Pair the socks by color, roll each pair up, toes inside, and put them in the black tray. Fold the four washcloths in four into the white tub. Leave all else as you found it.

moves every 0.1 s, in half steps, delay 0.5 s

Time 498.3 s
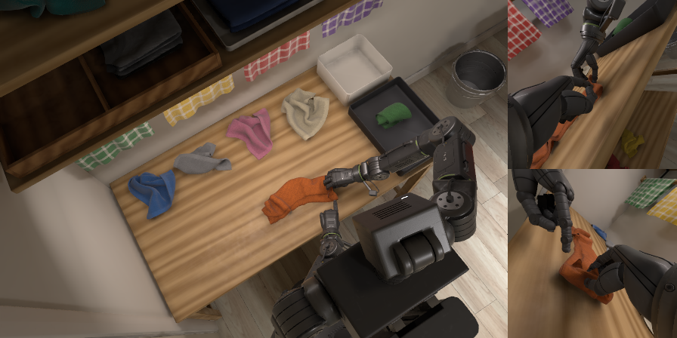C568 R540864376466594498406466494004t513534603i518550605m503550605r489547602l477548592e618770379 L539864347501593537499537407000t528435579i525408602m505466554r492468549l481468546e500813247

R482490502503502458500 L484500500
R478492501503500458500m500496499 L484500500500498500500
R478492499503500458500t501512495 L486498500500498500500
R478494499503500458500 L486498498
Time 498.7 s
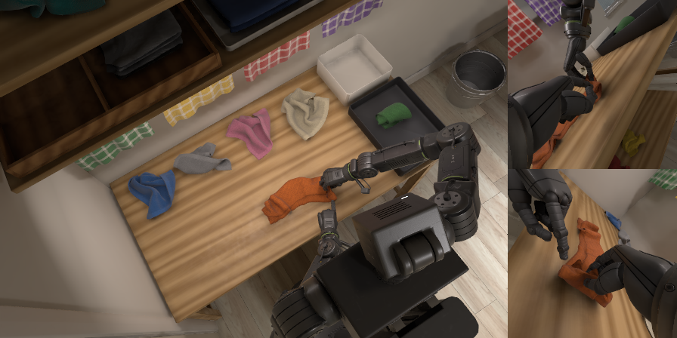C568 R538861375490600499401490493004t513533604i518550605m504550605r489546603l476547592e623773376 L537864348500593537500537407000t528435579i525408602m505466554r492468549l481468546e499813247

R478496497503500458500 L486498498500498500500
R476498497503500458500 L486498498
R476500497503500458500 L486498500
R478504497503500458500 L486500500
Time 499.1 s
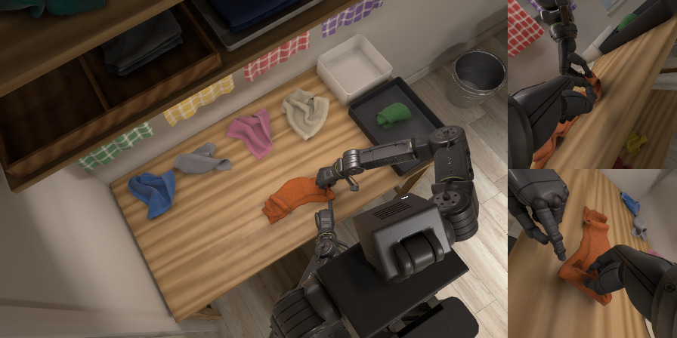C568 R536860375515599501401515493003t513533604i518549605m504549605r489545603l476545592e618777375 L535864348500593537501537407000t528435579i525408602m505466554r492468549l481468546e498813247

R478506497503500458500 L486500498500498500500
R480508498503500458500r500499500 L490500499e490498503
R480510498501500458500e403498490 L492498499
R484510496501498462500e403492490
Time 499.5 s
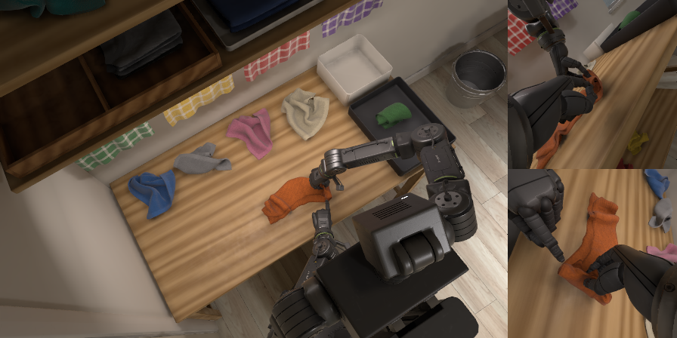C568 R533860375539592502408539494003t513533604i518549605m504548605r489545603l476545592e606778378 L532864348499593537502537407000t528435579i525408602m505466554r492468549l481468546e497812246

R486510498502498466500e409488487
R492510499503500472500e423490486
R494508499503500478500e443494485
Re465498490
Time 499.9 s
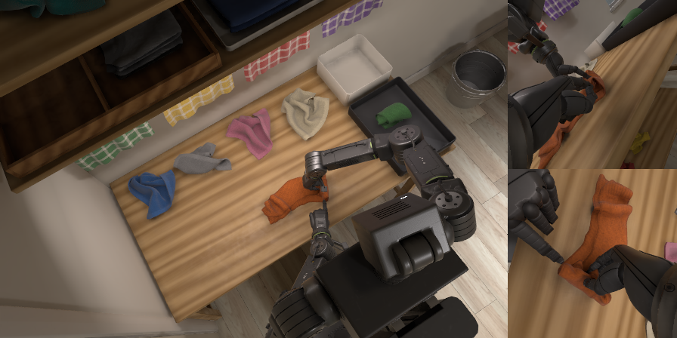C568 R530861375561579504421562495003t513533604i518549605m504548605r489544603l476545592e590779378 L530864348499593537503537407000t528435579i525408602m505466554r492468549l481468546e496812246

hold
hold
hold
hold
